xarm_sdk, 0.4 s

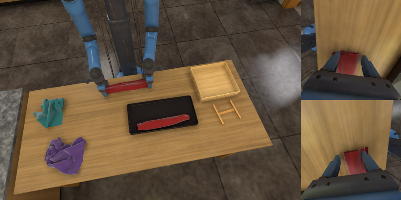R 355 -189 23, 0 0 -100, -100 0 0, 66. L 351 142 22, 0 0 -100, 100 0 0, 66. Base. Camera 1029 44 1121, -44 6 -90, 19 98 -2
right.set_servo_cartesian([355.4, -188.8, 23.1, 179.8, 0.0, -89.9])
right.set_gripper_position(599)
left.set_servo_cartesian([351.0, 142.0, 22.3, -179.8, 0.0, 89.9])
left.set_gripper_position(593)
base.move(0.0, 0.0, 0.0)

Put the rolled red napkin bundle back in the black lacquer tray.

right.set_servo_cartesian([355.0, -188.8, 14.1, 179.8, 0.0, -89.9])
left.set_servo_cartesian([351.4, 142.0, 13.4, -179.8, 0.0, 89.9])
